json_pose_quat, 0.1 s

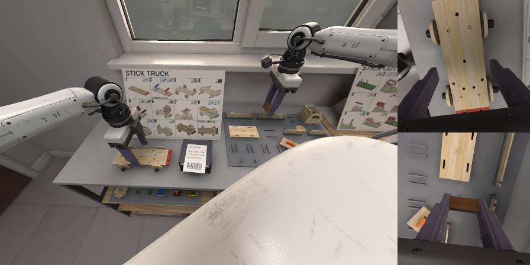R 350 -539 138, 0 -1 -100, 82 -58 0, 43. L 493 -6 66, -1 1 -100, 82 -58 -1, 86. Base. Head -33 49. Camera 135 -43 500, 55 -36 -75, -55 -84 0
{"right": {"position": [0.350, -0.539, 0.138], "rotation": [0.004, 0.889, 0.459, -0.004], "gripper": 0.043}, "left": {"position": [0.493, -0.006, 0.066], "rotation": [0.006, -0.888, -0.461, 0.003], "gripper": 0.086}, "base": [0.000, 0.000, 0.000], "head": [-0.578, 0.850]}

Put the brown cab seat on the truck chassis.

{"right": {"position": [0.362, -0.492, 0.151], "rotation": [-0.001, 0.887, 0.463, -0.002], "gripper": 0.033}, "left": {"position": [0.489, 0.006, 0.087], "rotation": [0.006, -0.887, -0.461, 0.003]}}
